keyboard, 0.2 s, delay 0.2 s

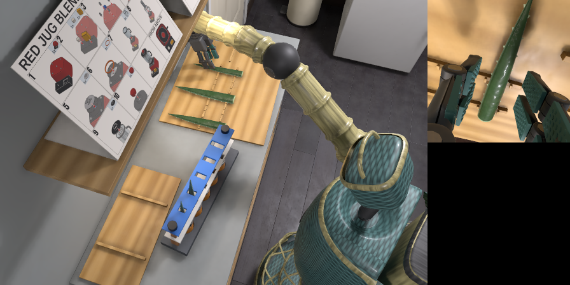R -20 1291 1197, 35 93 -11, 28 0 96, 49. Base. Camera 2223, 0 86 52, 100 0 0

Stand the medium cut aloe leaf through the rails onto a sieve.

> a6 f15 w3 x18
